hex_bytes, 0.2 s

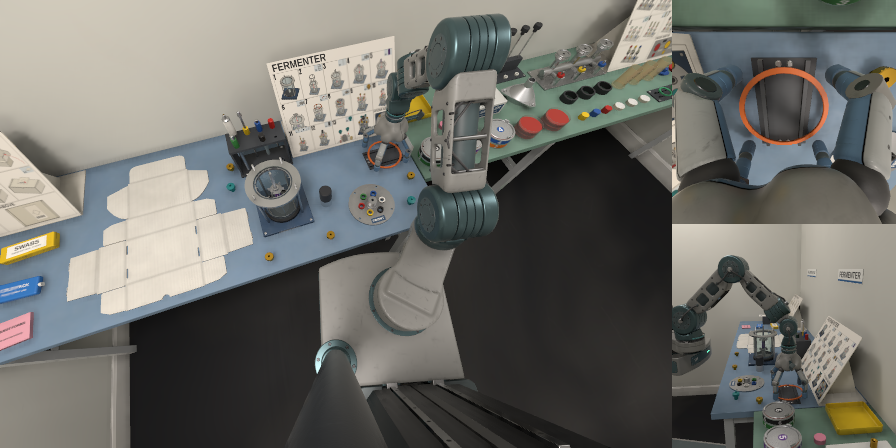R 180 725 606, 0 100 0, -44 0 -90, 140, tips 0 -79 158, 79 0 158, 0 79 158, -79 0 158. Base. Camera 756, 0 92 40, 100 0 0

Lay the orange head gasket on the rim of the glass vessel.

7FD7FC85B80080080020A800800800800800800800800800800800800800800800
